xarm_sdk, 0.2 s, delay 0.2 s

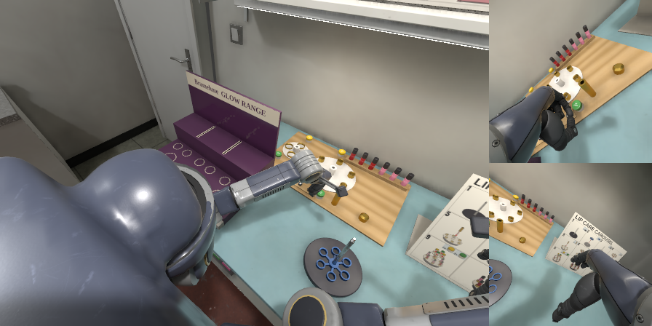R 480 -116 275, 0 0 -100, 100 0 0, 96, tips 15 -12 123, 21 106 124, 4 106 125, -13 107 122, -28 104 102. L 563 247 80, 0 0 -100, -100 -7 0, 0, tips 18 -38 106, 20 -52 108, 6 -44 75, -10 -40 66, -21 -39 59. Base. Head 51 46. Camera 85 64 686, 44 54 -72, 77 -63 0
right.set_servo_cartesian([479.8, -116.2, 275.1, -179.8, 0.2, 90.0])
right.set_gripper_position(850)
right.move_thumb(14.9, -12.0, 123.1)
right.move_index(21.1, 105.6, 124.2)
right.move_middle(3.9, 106.3, 125.3)
right.move_ring(-12.6, 106.7, 121.6)
right.move_little(-28.2, 104.3, 102.2)
left.set_servo_cartesian([562.5, 246.8, 80.0, -179.9, 0.1, -85.8])
left.set_gripper_position(0)
left.move_thumb(17.6, -38.3, 106.5)
left.move_index(19.6, -51.7, 108.2)
left.move_middle(6.5, -43.6, 74.6)
left.move_ring(-9.7, -39.8, 66.0)
left.move_little(-21.0, -38.6, 59.5)
base.move(0.0, 0.0, 0.0)
head.move(50.6, 45.6)

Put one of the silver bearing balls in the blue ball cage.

right.set_servo_cartesian([479.7, -116.3, 275.2, -179.9, 0.1, 90.0])
left.set_servo_cartesian([578.9, 265.7, 62.2, -180.0, 0.1, -83.9])
left.set_gripper_position(128)
left.move_thumb(17.6, -26.3, 106.6)
left.move_index(17.6, -67.7, 108.2)
left.move_middle(6.4, -43.6, 74.7)
left.move_ring(-9.7, -39.9, 66.1)
left.move_little(-20.7, -38.6, 59.5)
